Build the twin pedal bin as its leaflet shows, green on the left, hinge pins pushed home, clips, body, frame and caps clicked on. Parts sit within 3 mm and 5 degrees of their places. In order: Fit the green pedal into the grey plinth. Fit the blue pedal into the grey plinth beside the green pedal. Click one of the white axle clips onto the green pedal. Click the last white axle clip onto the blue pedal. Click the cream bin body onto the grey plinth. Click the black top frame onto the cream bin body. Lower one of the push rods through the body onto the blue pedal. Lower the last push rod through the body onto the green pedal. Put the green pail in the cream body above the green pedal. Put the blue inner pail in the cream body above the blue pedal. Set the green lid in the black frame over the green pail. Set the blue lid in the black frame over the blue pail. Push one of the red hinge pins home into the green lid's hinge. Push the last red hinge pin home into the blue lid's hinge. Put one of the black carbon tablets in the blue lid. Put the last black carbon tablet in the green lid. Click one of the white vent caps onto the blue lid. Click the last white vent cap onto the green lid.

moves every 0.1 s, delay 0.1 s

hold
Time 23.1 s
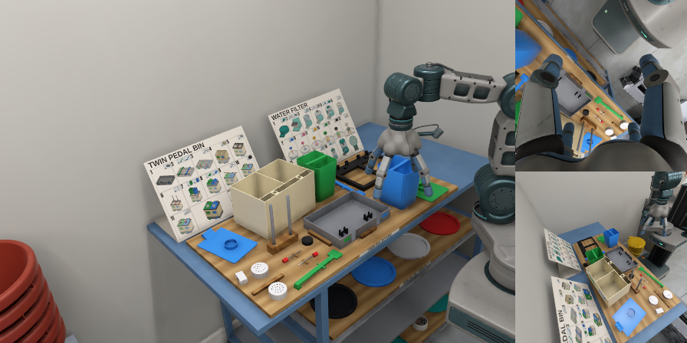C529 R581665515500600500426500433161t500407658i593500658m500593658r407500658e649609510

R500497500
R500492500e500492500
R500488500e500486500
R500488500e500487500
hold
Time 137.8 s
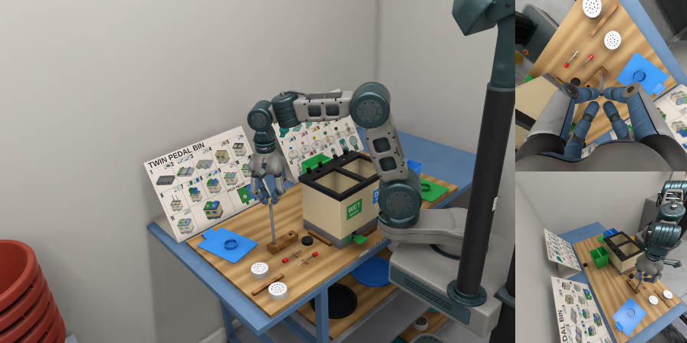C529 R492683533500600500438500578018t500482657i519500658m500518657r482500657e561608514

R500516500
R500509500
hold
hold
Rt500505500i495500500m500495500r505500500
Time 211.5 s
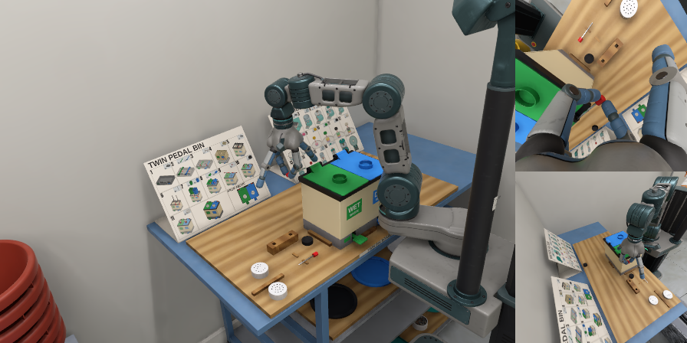C529 R507675553505600502441501580010t500486657i610500649m500514657r391500650e568607522

hold
hold
R500501500501500500500
hold
hold
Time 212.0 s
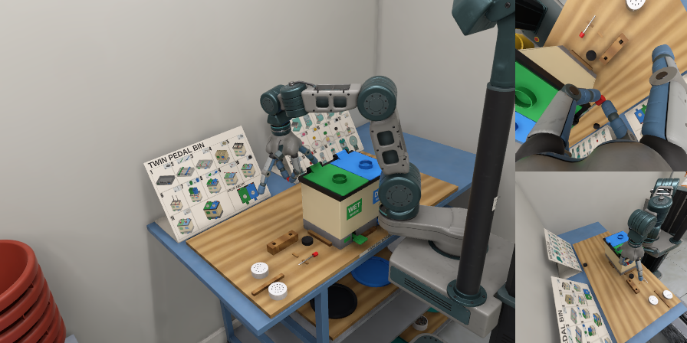C529 R507677553508600506441500581010t500486657i610500649m500514657r391500650e567607521

hold
hold
R502500501500499500500
R503500502
R504500503
R504500503
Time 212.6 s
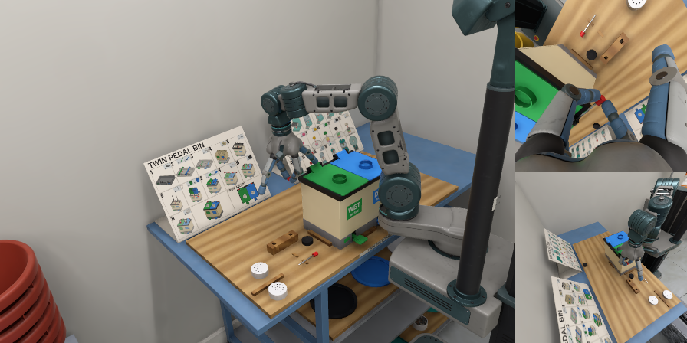C529 R508677553508600506440500580010t500486657i610500649m500514657r391500650e567607521

R504500503
R504500503
R503500502
hold
hold
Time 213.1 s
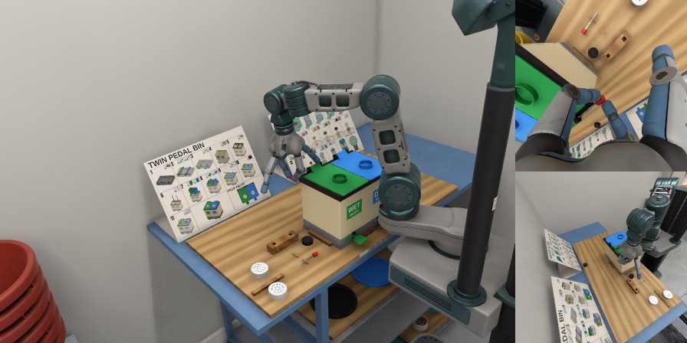C529 R510677555508600506440500580010t500486657i610500649m500514657r391500650e569607522

hold
R504500503
R509500507
R512500509
R512500509
R511500509
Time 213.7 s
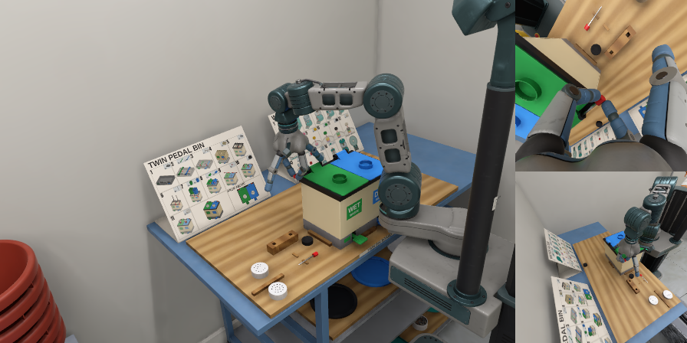C529 R513677557508600506440500580010t500486657i610500649m500514657r391500650e571606522

R512500509
R512499509
R512499509
R511500509500500499500
R509500508
